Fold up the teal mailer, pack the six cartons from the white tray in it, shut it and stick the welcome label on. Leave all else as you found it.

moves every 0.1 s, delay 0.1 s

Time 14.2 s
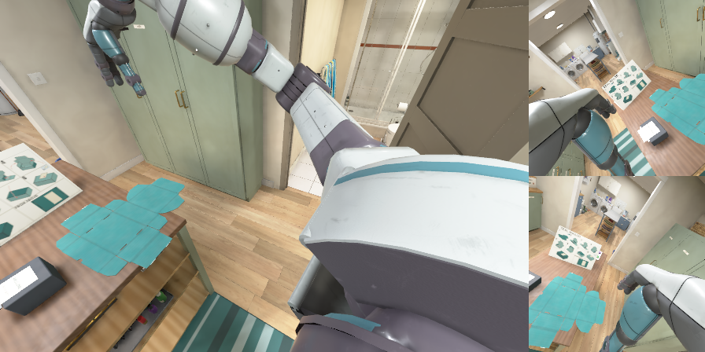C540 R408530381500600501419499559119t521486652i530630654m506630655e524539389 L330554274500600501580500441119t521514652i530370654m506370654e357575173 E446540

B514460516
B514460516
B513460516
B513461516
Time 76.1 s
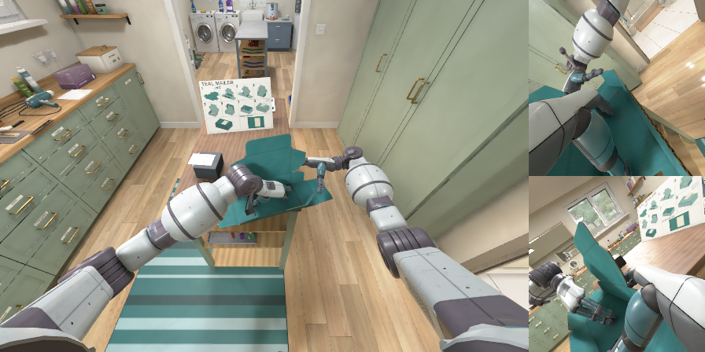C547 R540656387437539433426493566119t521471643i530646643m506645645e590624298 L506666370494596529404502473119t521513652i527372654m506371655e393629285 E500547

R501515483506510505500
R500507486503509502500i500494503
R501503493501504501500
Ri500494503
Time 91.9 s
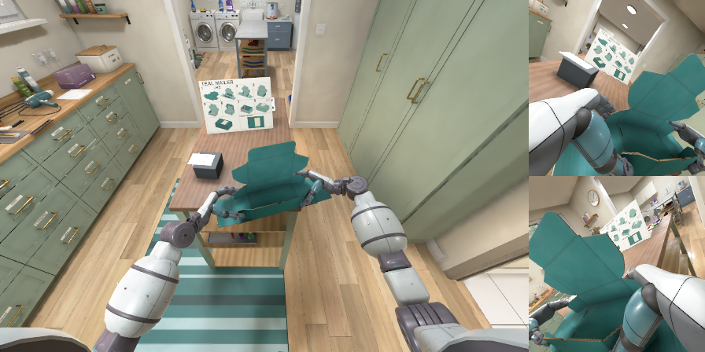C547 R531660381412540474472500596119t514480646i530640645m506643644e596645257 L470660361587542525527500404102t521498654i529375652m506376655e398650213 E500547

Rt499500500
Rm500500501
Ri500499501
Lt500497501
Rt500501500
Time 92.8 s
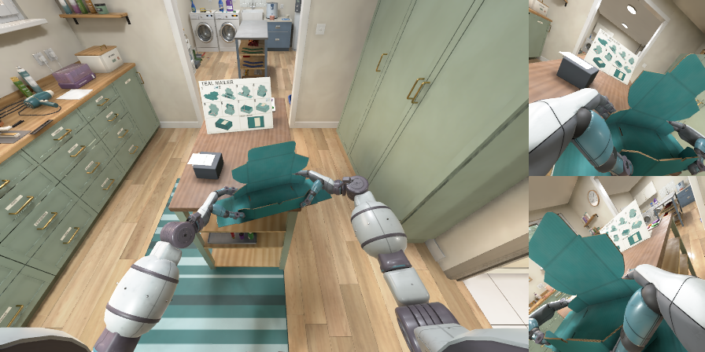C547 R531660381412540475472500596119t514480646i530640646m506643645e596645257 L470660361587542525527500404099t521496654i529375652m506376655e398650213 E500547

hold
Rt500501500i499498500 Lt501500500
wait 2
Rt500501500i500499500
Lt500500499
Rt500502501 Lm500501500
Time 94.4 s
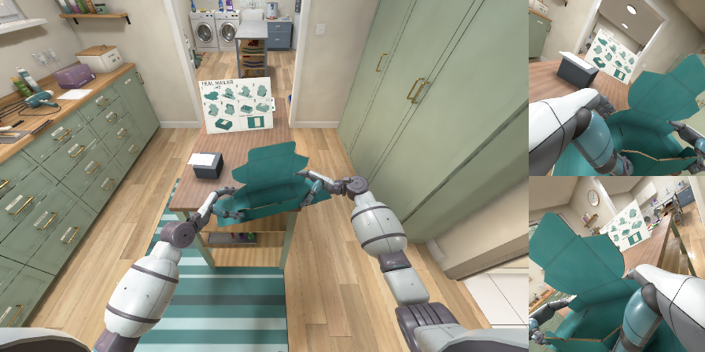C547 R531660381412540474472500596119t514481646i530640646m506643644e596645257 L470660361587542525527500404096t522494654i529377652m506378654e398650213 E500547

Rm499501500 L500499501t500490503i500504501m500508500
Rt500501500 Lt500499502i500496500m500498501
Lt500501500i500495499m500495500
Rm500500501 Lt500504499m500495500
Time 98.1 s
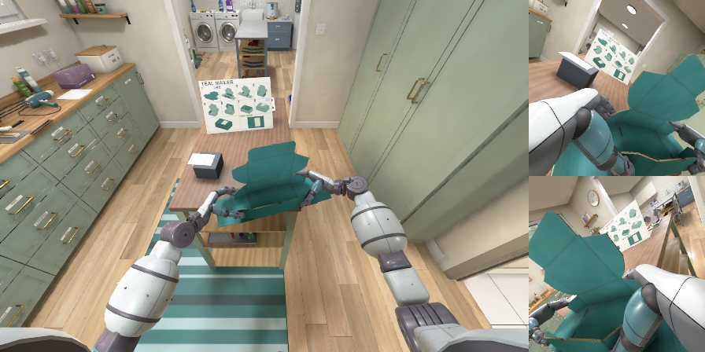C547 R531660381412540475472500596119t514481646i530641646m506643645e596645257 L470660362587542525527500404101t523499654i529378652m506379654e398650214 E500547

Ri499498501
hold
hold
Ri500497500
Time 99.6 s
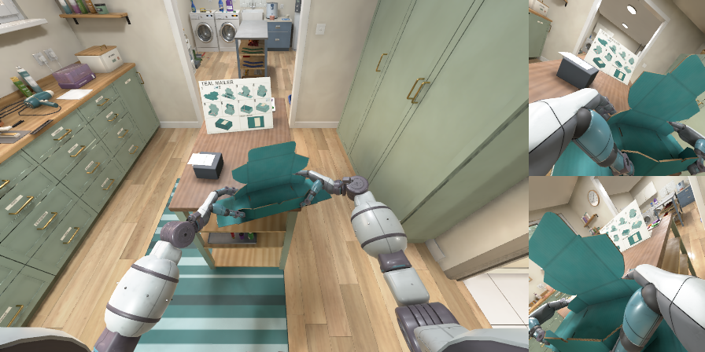C547 R531660381412540475472500596119t514481646i530639646m506643645e596645257 L470660362587542525527500404095t523496656i529380653m506382654e398650214 E500547

Rm501500500
Ri500500501
Li501501500
Lt500499500
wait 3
Ri499499500
Lm501501500
hold
Ri500499500
Lt501498500i499501500
Rm499499500 Li499501501
hold
hold
Lm499501500
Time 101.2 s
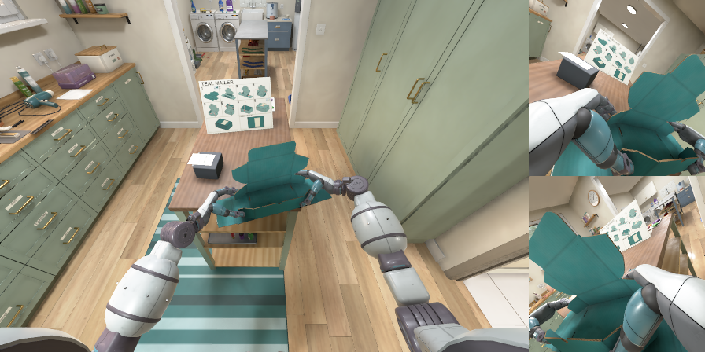C547 R531660381412540474472500596119t514481646i529640645m506643644e596645257 L470660362587542525527500404094t523495655i529380653m506381654e398650214 E500547

Lt501498501
Lt501497501i500501500
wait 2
Ri500499501m501500500 L501500500
Rt500502500 Lt500499500
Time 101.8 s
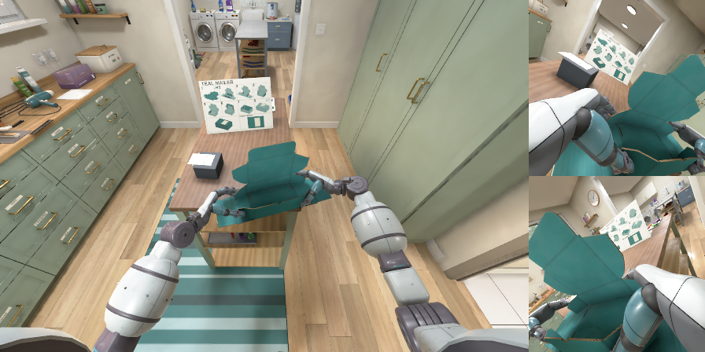C547 R531660381412540474472500596119t514481646i530640646m506643644e596645257 L471660362587542525527500404092t523494656i529380653m506382654e398650214 E500547

hold
Lm500500501
Lt500499500i501501499
Lt501500500
Lt500501500
hold
Rm499500500 Lm501501499
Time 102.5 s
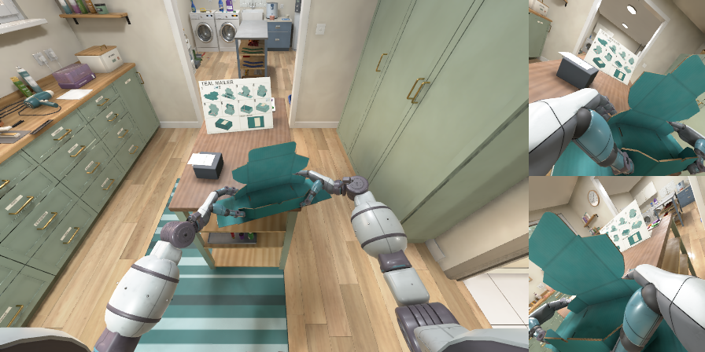C547 R531660381412540475472500596119t513482646i530640646m507643644e596645257 L471660362587542525527500404094t523495656i530381652m506381655e398650214 E500547

Lt500499500
Li500500501
hold
hold
Li499500500m499500500
Ri500498500
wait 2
Rm501501500
hold
Ri499500500
hold
Lm501500500
Rm500499500
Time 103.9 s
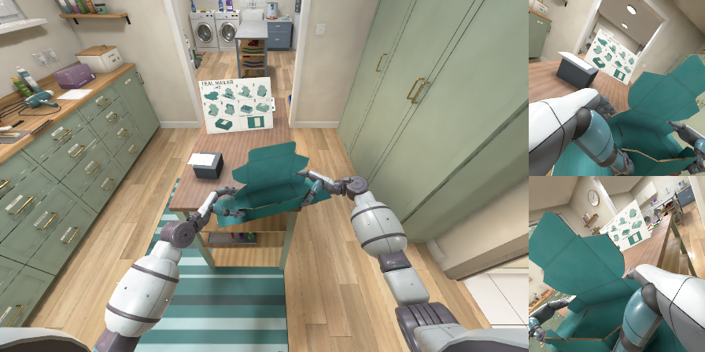C547 R531660381412540474472500596119t514482646i529641645m507643644e596645257 L471660362587542525527500404094t523495656i529380652m506381655e398650214 E500547

Ri500500501 Lt500498500m501500501
hold
Li501500500
Lt500494501i501505501m500505500
Lt500496501i501504501m499504500
Li500504500m499504499
Ri500498500 Li500503500m499503499
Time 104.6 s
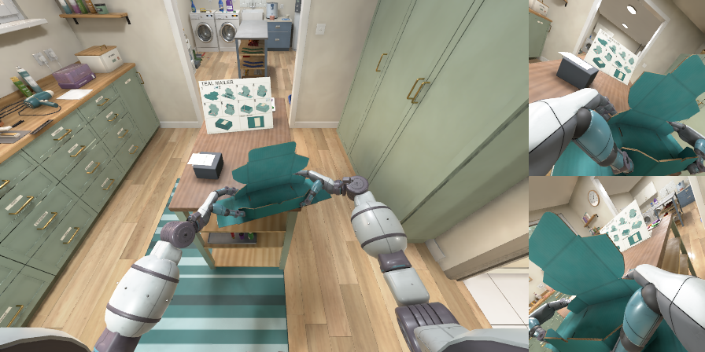C547 R531660381412540475472500596119t513482646i529641646m507643644e596645257 L471660362587542525527500404089t523492656i530382653m506384655e398650214 E500547

Lt500498500
hold
Lm500501500
Rm499500500
Lt500499500
Lm501500500
hold
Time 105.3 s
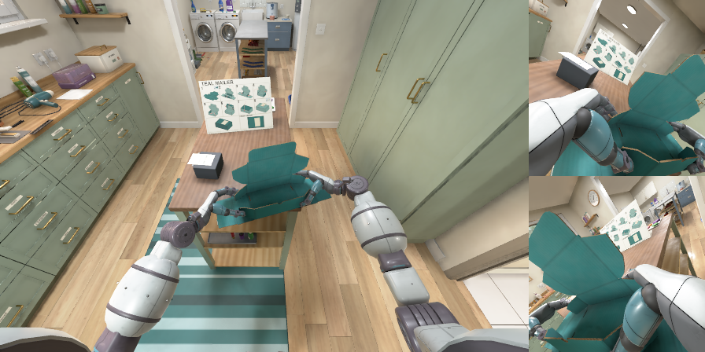C547 R531660381412540474472500596119t513482646i530639645m506643644e596645257 L471660362587542525527500404088t523492656i530383653m506385654e398650214 E500547

Ri500500501 Li499501500
hold
Lt500499500
Lm500499500
hold
hold
Ri500498500
Li501500500
hold
hold
Rm501500500
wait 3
Lt499499500
hold
hold
Ri500500501m499500500 Li500501501
Lt500499500
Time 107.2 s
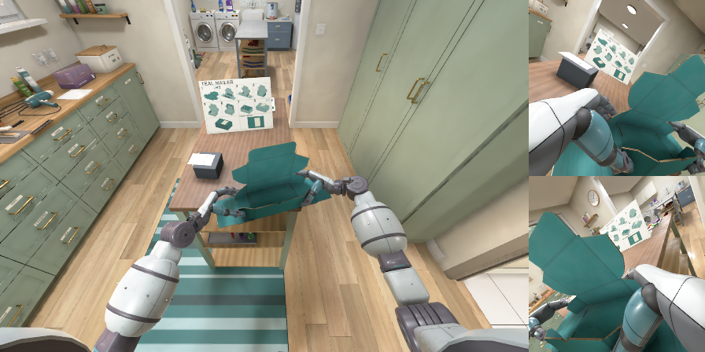C547 R531660381412540474472500596119t513482646i530640646m506643644e596645257 L471660362587542525527500404089t522493656i530383653m506384654e398650214 E500547

Li499501500
hold
Ri499499500
Li500501500
Ri499498500
hold
hold
Ri500499500
Rm501500500
Lt501499500
hold
Li501502500
hold
Lt500498500
Ri500500501m499500500
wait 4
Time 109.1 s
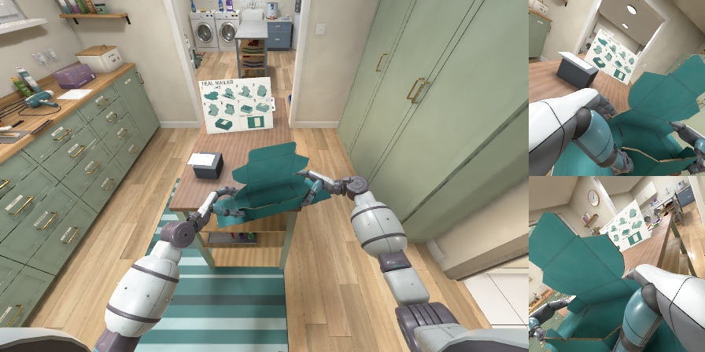C547 R531660381412540474472500596119t513482646i530640646m506643644e596645257 L471660362587542525527500404089t523493656i530383652m506384654e398650214 E500547

Li499501501
Lt501494500i499505501m500504500
Lt500495500i499504501m500503500
L501500500i500505501
hold
Lt500498499
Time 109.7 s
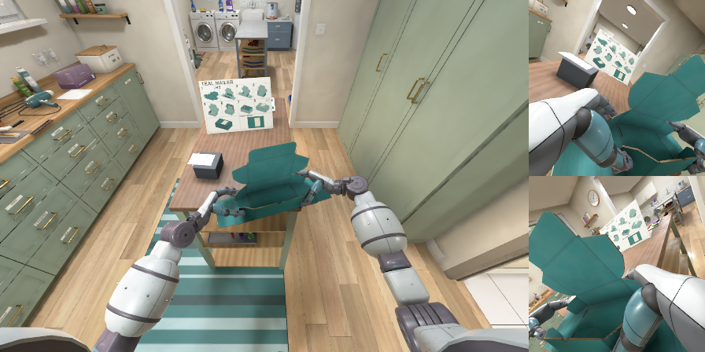C547 R531660381412540474472500596119t513482646i530640646m506643644e596645257 L471660362587542525528500404083t523490656i529385653m506386654e398650214 E500547

L500500500i500503500
Ri500498500
Lt500499500
Lt499500500
Li500502499
hold
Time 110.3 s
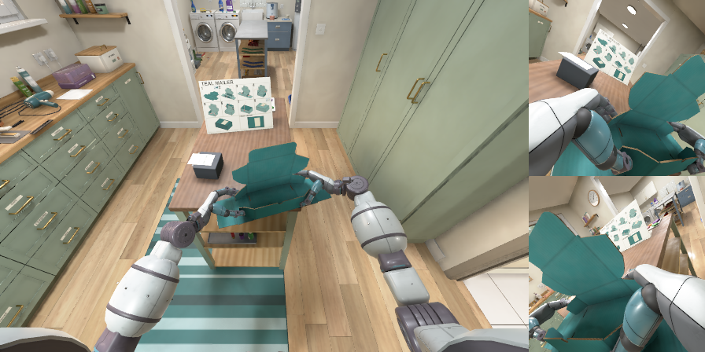C547 R531660381412540474472500596119t513482646i530639646m506643644e596645257 L471660362587542525527500404083t523490655i529386653m506387654e398650214 E500547

Rm501500500 Lt500501500
Ri500501500 Li501502500
hold
Li501501501
hold
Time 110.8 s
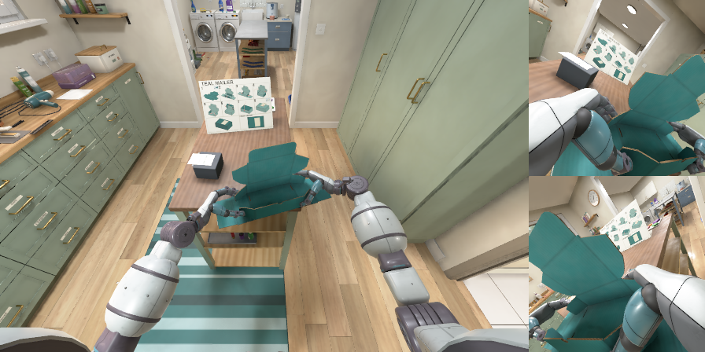C547 R531660381412540474472500596119t513482646i530640645m507643644e596645257 L471660362587542525527500404084t523491655i530386652m506387654e398650214 E500547

hold
Rm499500500 Li500501500
Lt500499501
Ri500499500
hold
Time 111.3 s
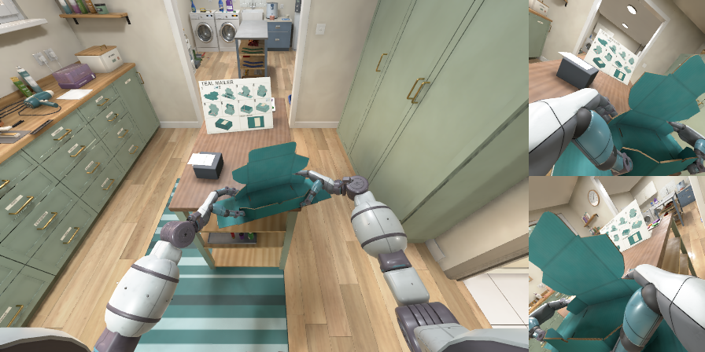C547 R531660381412540474472500596119t513482646i530640645m506643644e596645257 L471660362587542525527500404085t522492655i530386653m506387654e398650214 E500547

Lt501498500
Li499501500
hold
hold
Ri500500501
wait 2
Rm501500501
Li501501501
Ri499498500m501500500 Lt501499500
Rm500500499
Li500501500
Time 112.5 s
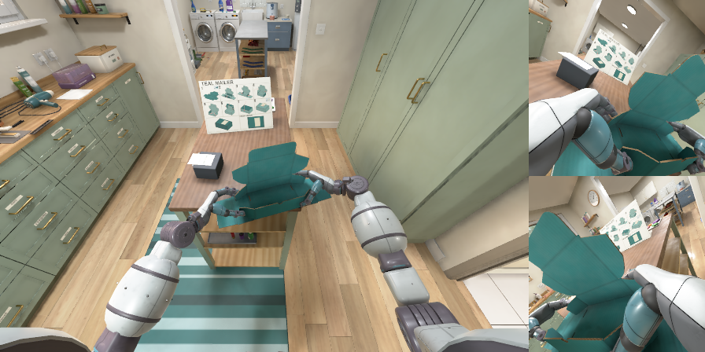C547 R531660381412540474472500596119t513482646i529640645m507643644e596645257 L471660362587542525527500404084t523491655i530385653m506387654e398650214 E500547

hold
Rm499500500
Lt500500499
Ri500499501
hold
Lt500499500
hold
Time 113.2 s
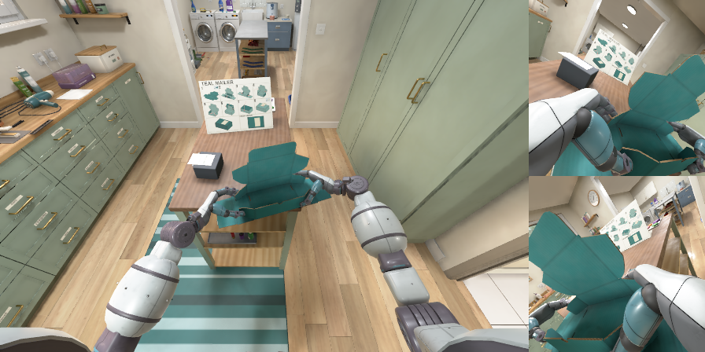C547 R531660381412540474472500596119t513482646i529640646m506643644e596645257 L471660362587542525528500404086t523492655i529385653m506387654e398650214 E500547

hold
Ri500499500 Lt500498501
Li500501499
Lt500497501
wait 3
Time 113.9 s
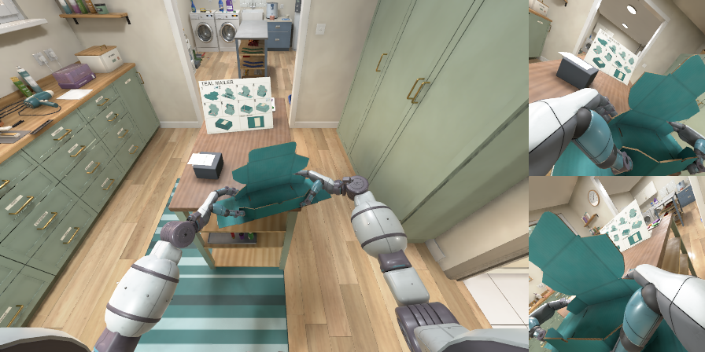C547 R531660381412540474472500596119t513482646i529640646m506643644e596645257 L471660362587542525527500404084t523490655i529385652m506387654e398650214 E500547

Ri501499501m501500501 Lt500499500i500502501
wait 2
Rm500499500 Lt501496499i500505501m500504500
Ri500499500 L501500500t501497499m500503500
Lt501497499
Ri499499500 Lt500498499
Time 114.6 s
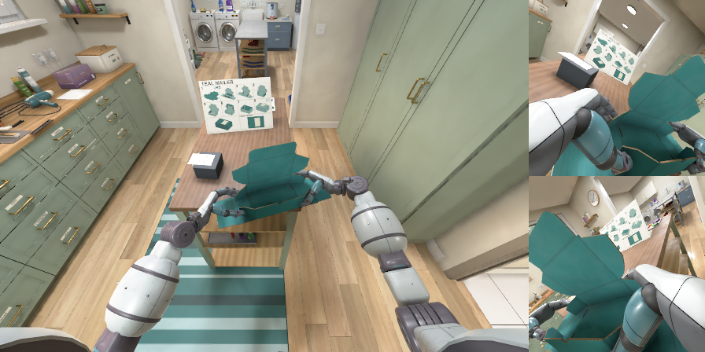C547 R531660381412540474472500596119t513482646i530640646m507643645e596645257 L471660362587542525528500404080t523489655i529388653m506389654e398650214 E500547

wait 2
Li500503500
hold
Rm499501499
Rt500500501
Rt500501500
Rt500501500
Rt500501500
Ri500500501
hold
Ri500500501m500499501
Ri500499500 Lt499499501i499503500
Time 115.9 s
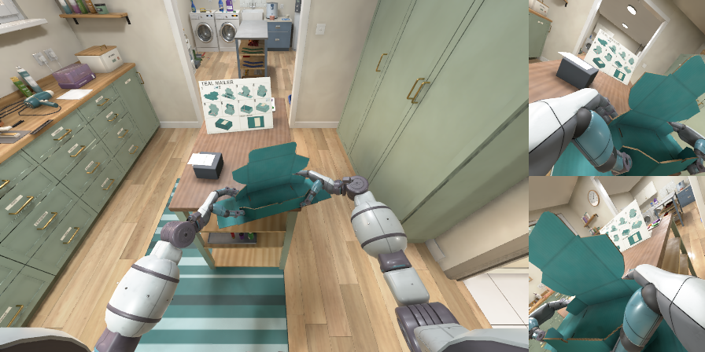C547 R531660381412540474472500596119t513482646i530640646m506643645e596645257 L471660362587542525528500404079t523489654i529389653m506389654e398650214 E500547

hold
hold
Li500502500
Rm501500500
Ri500499500
hold
hold
Rm500501499 Li501501500
Lt500499499
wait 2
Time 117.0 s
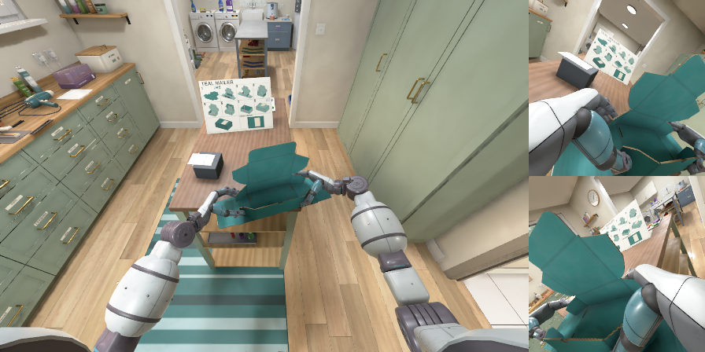C547 R531660381412540474472500596119t513482646i530640646m506644644e596645257 L471660362587542525527500404079t523488654i530388653m506389654e398650214 E500547

hold
Rm499500501
Ri499500500m499499501
hold
Li500501500
hold
hold
Lt501499501
Ri501500500 Li499502501
Rm501500500
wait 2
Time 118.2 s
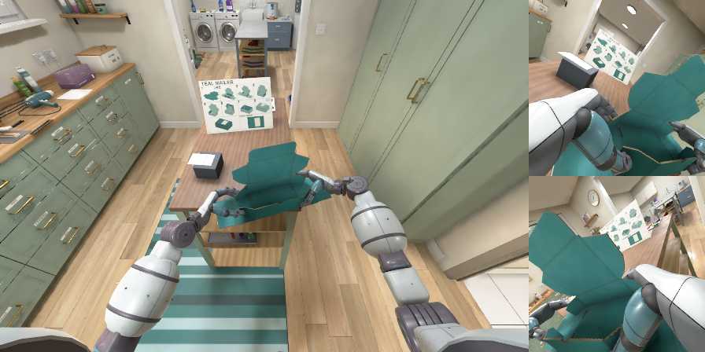C547 R531660381412540474472500596119t513482646i530640645m507643645e596645257 L471660362587542525527500404079t523489655i529388654m506389654e398650214 E500547

hold
Li500501500
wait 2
Ri499500501 Lt501499499i501501499
Rm499499500
hold
Li500502500
Rm500501500
Ri500498500
Lt501490498i500510501m500509499
Lt501492499i500508501m500505499
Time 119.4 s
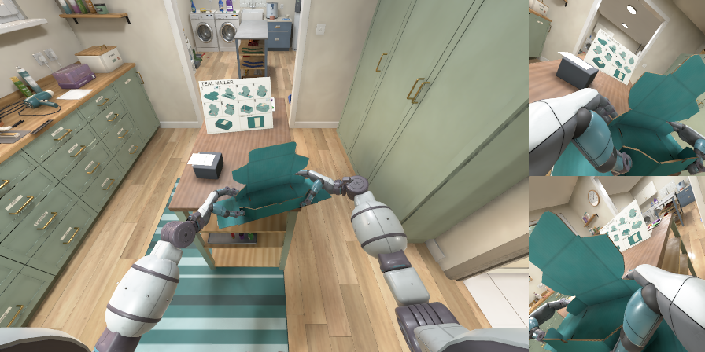C547 R531660381412540474472500596119t513482646i529640646m506643645e596645257 L471660362587542525527500404079t523489654i529388653m506390654e398650214 E500547

Ri500499500 L501500500t500496500i500505501m500501500
L501500500
Li500501500
Rm500499500 Lt499501500i500501500
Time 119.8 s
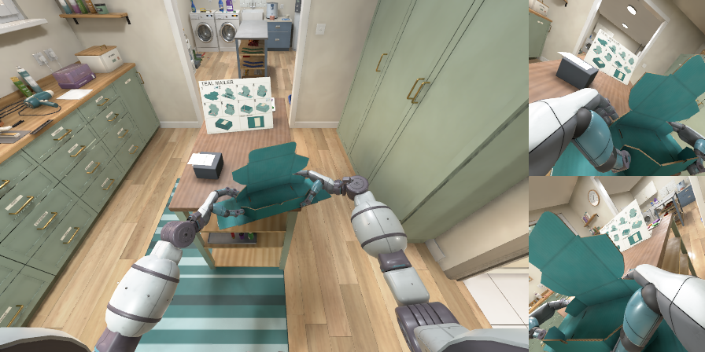C547 R531660381412540474472500596119t513482646i529639646m506644645e596645257 L471660362587542525528500404070t523484653i529393654m506392654e398650214 E500547

Li500500501
Lt499502500i500499500
hold
Rm501500500
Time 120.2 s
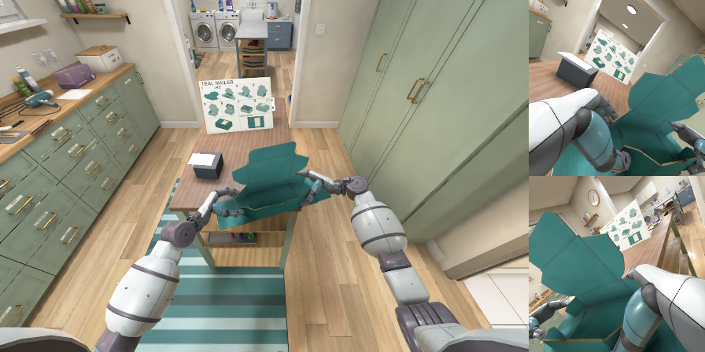C547 R531660381412540474472500596119t513482646i529639646m506643645e596645257 L471660362587542525527500404073t522485653i529392654m506392654e398650214 E500547

Ri500500501
hold
Li500499500
Ri500499500 Lt501501501
Rm499500500
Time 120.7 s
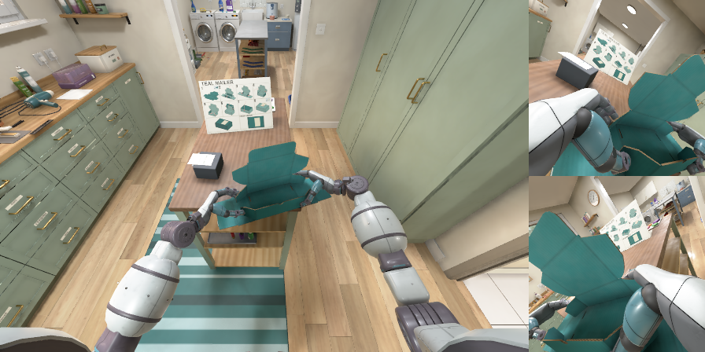C547 R531660381412540474472500596119t513482646i530640646m507643645e596645257 L471660362587542525527500404074t522486653i529391654m506392654e398650214 E500547

Lt501500500
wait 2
Li500501500
Lt501499500
hold
Rm500501500 Lt501498500
hold
Li500502500
Rt500501500
Rt500501500
Rt500501500i500499500m501500500
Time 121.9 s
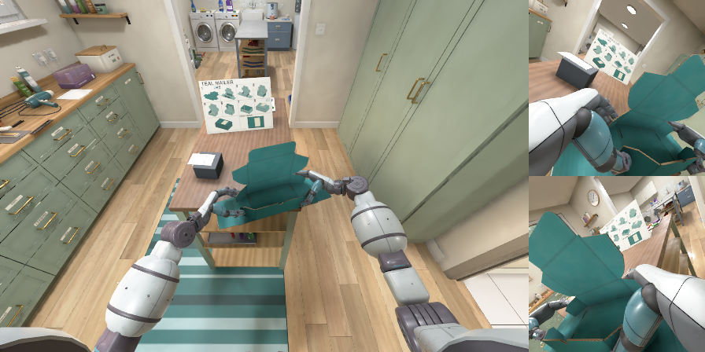C547 R531660381412540474472500596119t513482645i530640645m506644645e596645257 L471660362587542525527500404075t523487653i529390653m506392654e398650214 E500547

Rt500499500
Rt500499500 Lt501498500
Rt500500501 Li501502500
Rt500501500m500499500
Rt500501500
Rm499499500
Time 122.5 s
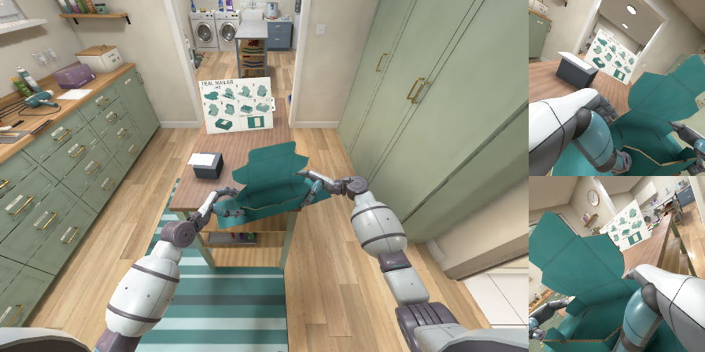C547 R531660381412540474472500596119t513481645i530640645m507643645e596645257 L471660362587542525527500404075t523487653i530391653m506392654e398650214 E500547

Ri500500501 Lt500497500i500502500
hold
hold
Li499501500
hold
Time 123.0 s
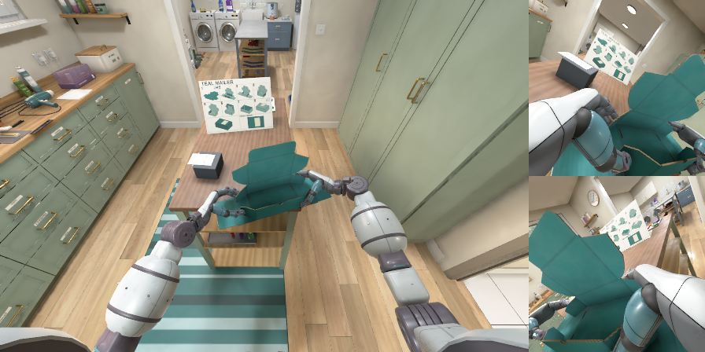C547 R531660381412540474472500596119t513481645i530639646m506643644e596645257 L471660362587542525527500404073t523486653i529391653m506392654e398650214 E500547

Lt500499500
Ri500498500
Lt500499500
Rm500501500
Lt499500500
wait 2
Lt500499500
hold
Ri499500500
hold
Rm500499499 Li501501501
Rm501499500 Lt501491498i501509501m500508499
L501500500t501494499i501507501m500505500
Ri500500501 Lt501491498i500511500m500507499
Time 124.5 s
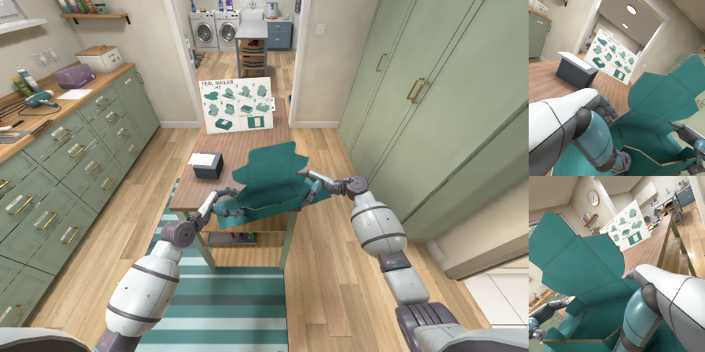C547 R531660381412540474472500596119t513481645i529640645m506643644e596645257 L471660362587542525527500404067t523482653i530394654m506396653e398650214 E500547

L502500501t500497500i500505500m499500500
L502500501t500491498i500511500m500506499
Rm499500500 L503500501t500496499i500506500m500501500
Ri501499500 Lt500491498i500510500m500506499
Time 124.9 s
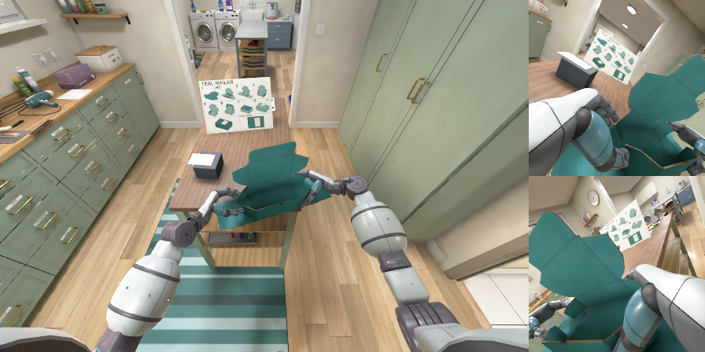C547 R531660381412540474472500596119t513480645i529640646m507643644e596645257 L471660362587542525528500404055t523476652i530401654m506401653e399651214 E500547

L503500500t500497500i500505500m500501500
Lt500493499i500509501m500506500
L503500501t500497500i500504501m500502500
Lt500493499i500508501m500506500
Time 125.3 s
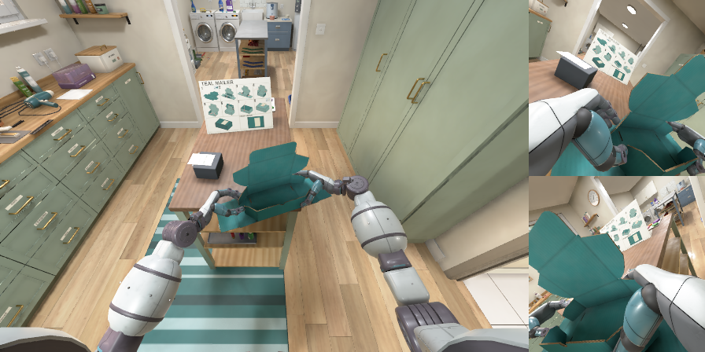C547 R531660381412540474472500596119t513480645i530640646m506643644e596645257 L472660362587542525528500404044t523471651i530407655m506405653e400651214 E500547

Ri499500500m500501500 L503500501t500497500i500504500m500502500
L503500500t500492499i500508500m500506500
L503501500t500496499i500504499m500502499
Ri500499500 L503501500t500493498i500508499m500506499
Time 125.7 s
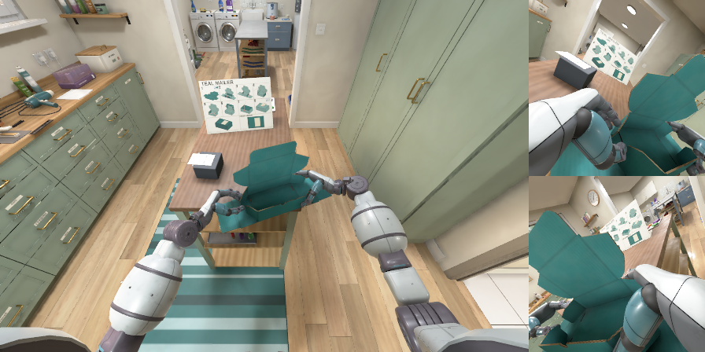C547 R531660381412540474472500596119t513480645i529640646m506644644e596645257 L473659362587542525528500404035t523466650i530412656m506410653e400651214 E500547

L503501501t500498500i500504500m500502500
L504500501t499498499i500506500m500504500
L507500502
Rm500499500 L510501502t500496499i500506500m500504500
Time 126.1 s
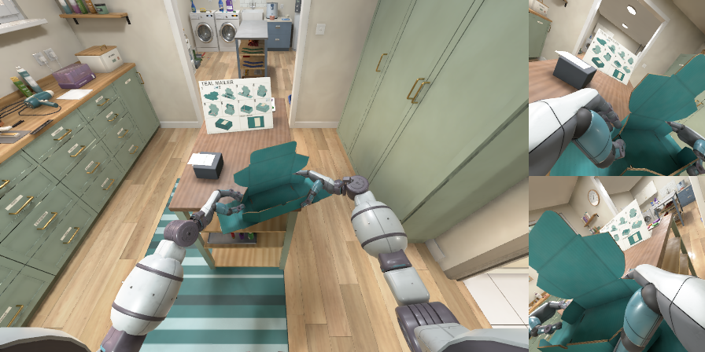C547 R531660381412540474472500596119t513480645i530640645m506644644e596644257 L473659363587542525528500404027t523462649i529416656m506414652e401651215 E500547

L513501504t500496500m500503500
L515500504t500496500
L511500503i501500501
L506500501i501499501
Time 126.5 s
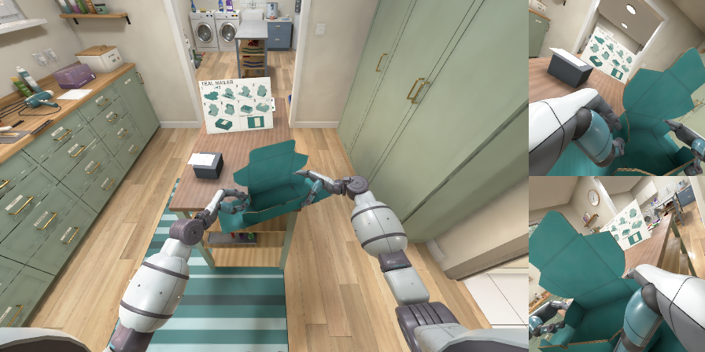C547 R531660381412540474472500596119t512480645i530641645m506643644e596644257 L479659364587542525528500404018t522458649i529421656m506418652e406653216 E500547

Li501498501
Ri500497502 L501500501i500498500
Li500497500
Li500496500
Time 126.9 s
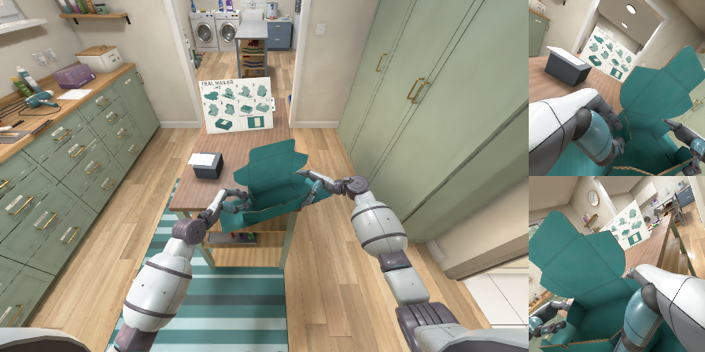C547 R531660381412540475472500596119t513480645i530642645m506643644e596645257 L479660364587542525528500404018t522457649i530420656m506418652e407653216 E500547

Ri500496502m500499501
Rt500501500i499495502 Li501496500
hold
Ri500494502
hold
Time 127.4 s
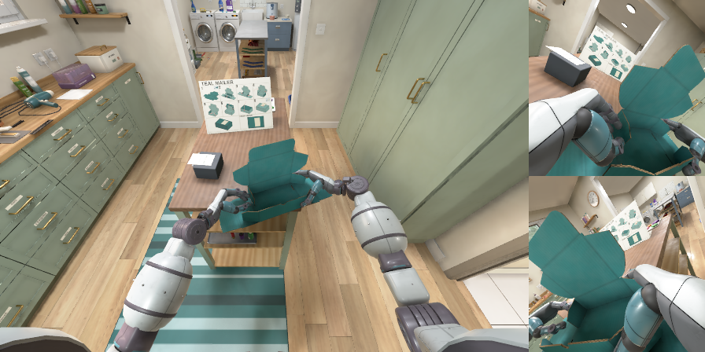C547 R531660381412540475473500596119t513480645i529641645m506642645e596645257 L479660364587542525528500404019t522457649i530417656m506418652e407653216 E500547

Li500497501
Ri500495502
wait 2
Ri500495503
hold
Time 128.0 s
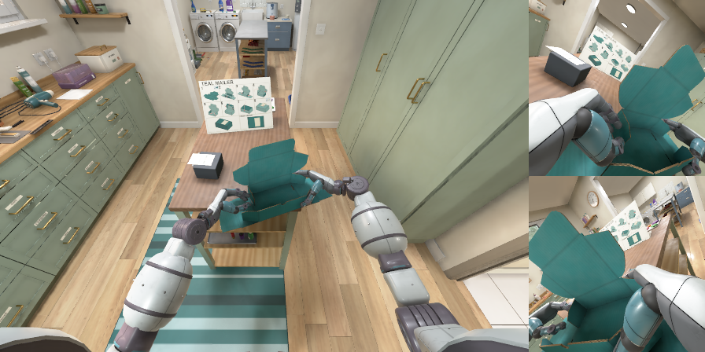C547 R531660381412540475473500596119t513480645i530640645m506642645e596645257 L479660364587542525528500404020t522457649i530416656m506418652e407653216 E500547

hold
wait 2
Ri500494502 Li500498500
hold
Ri500494502
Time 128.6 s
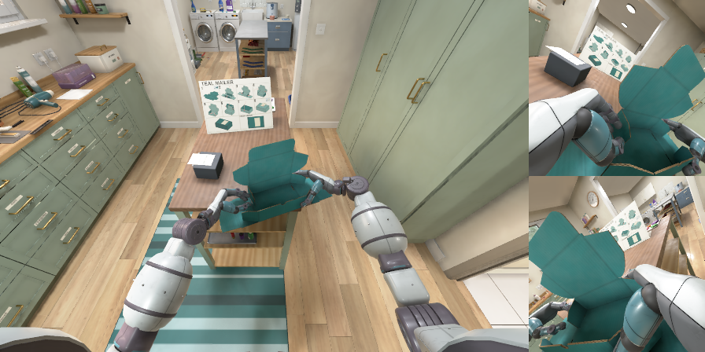C547 R531660381411539475473500596119t513479645i530640646m506642645e596645257 L479660364587542525528500404020t522457649i530417656m506418652e407653216 E500547

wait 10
Li501498501
hold
hold
hold
hold
hold
hold
hold
Li500498500
hold
hold
hold
Ri500496502
hold
Li500497501
hold
hold
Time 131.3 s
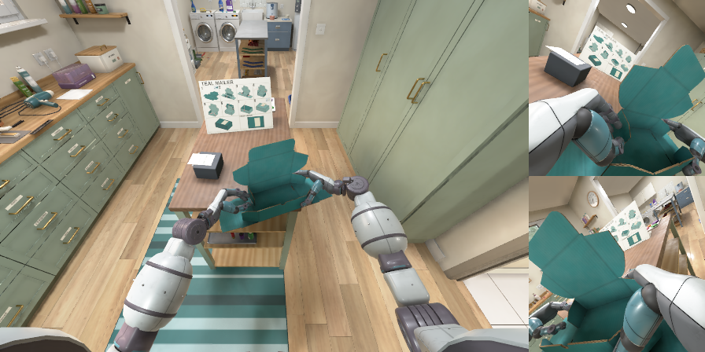C547 R531660381411539475473500596119t513479645i530640646m506642645e596645257 L479660364587542525528500404020t522457649i530417657m506418652e407653216 E500547

Ri500495502 Li500497500
L492500497t500498499i501500500m500502500
L475499491
Ri499495502 L465499486500499500500t500501501i500503500m500500501
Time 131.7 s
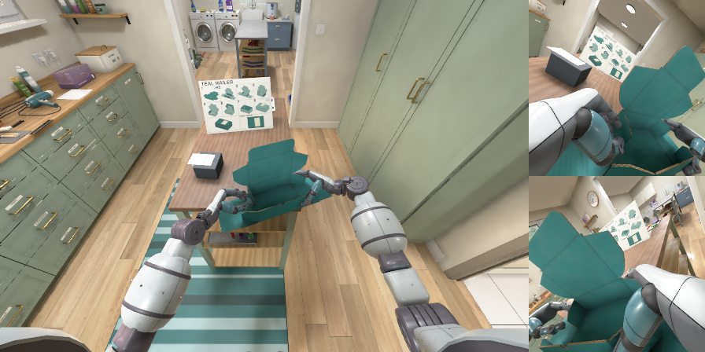C547 R531660381412539475473500596119t513479645i530640646m506642645e596645257 L477659363587542525527500404019t522457648i530416657m506419652e405653216 E500547

L470499486500498500500t499510504i499501499m500494502
L481499488500498500500i499502498m500496502
L486499490500497500500t499513503i500495498m500493501
L489500491500497500500t500505502i500496499m500500501
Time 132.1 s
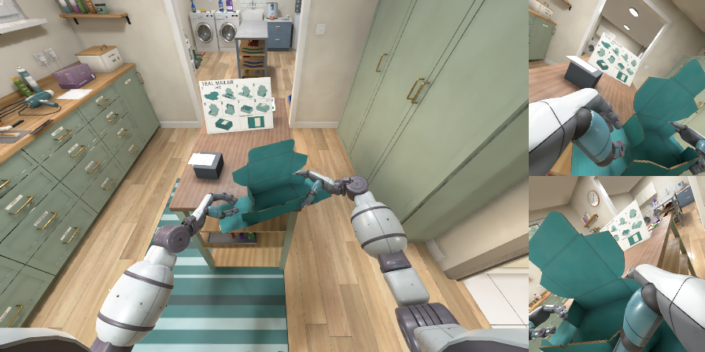C547 R531660381412540475472500596119t513479645i530639646m506642645e596645257 L465659357586542528531500405030t521466652i530418655m506414654e396649207 E500547

L490500492t500506501i500493500m500497500
L493501494500499500500i500497500m500499500
Ri499496501 L497501497t500506500i500495500m500495500
L501500498t500502500i500499500m500498500
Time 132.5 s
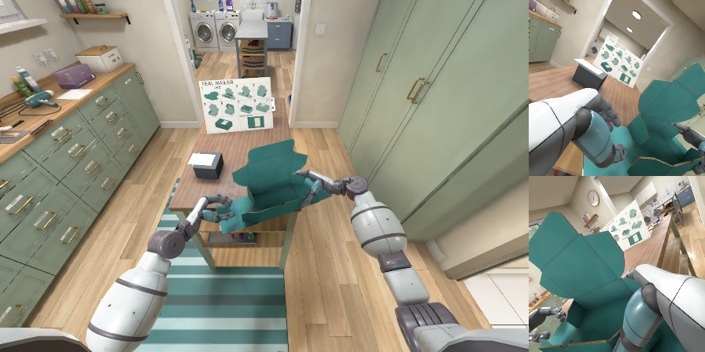C547 R531660381412540475472500596119t513479644i530639646m506642645e596645257 L462659355586542530533500406041t521472653i530411655m506411654e396648204 E500547

L502500499t500505500i500496500m500496500
Ri499497501 L502501498t500502500i500498500m500498500
Lt500506500i500495500m500495500
Ri499498501 L501500499t500502500i500498500m500498500
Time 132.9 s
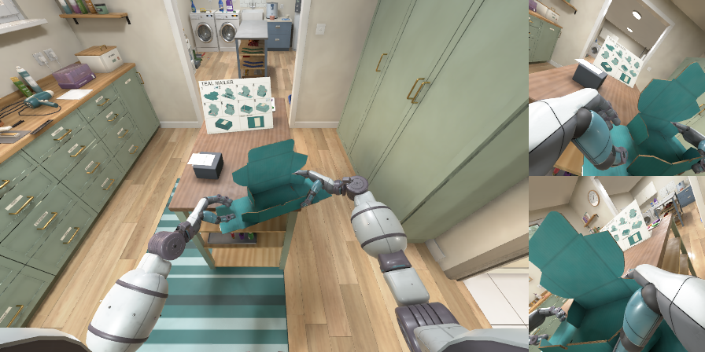C547 R531660381412540474472500596119t513479644i530639646m506642645e596645257 L463659354586542530533500406047t521476653i530408655m506408654e396648203 E500547

L502500499t500505500i500496500m500496500
L502500498t500502500i500498500m500498500
L502500498t500505500i500495500m500495500
L501500498t501502500i500498500m500498500
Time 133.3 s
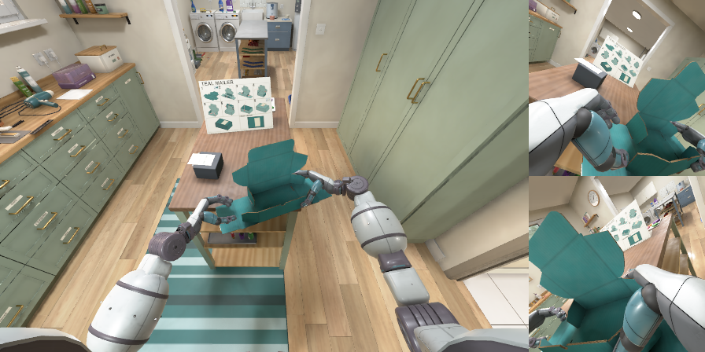C547 R531660381412540475472500596119t513479645i530639646m506642645e596645257 L463659354586542530533500406057t521480653i530403655m506403654e397648202 E500547

Lt501505500i500496500m500496500
Ri498498501 L501501499t500502500i500498500m500499500
L502501499t500505500i500495500m500495500
Lt500507500i500493500m500493500
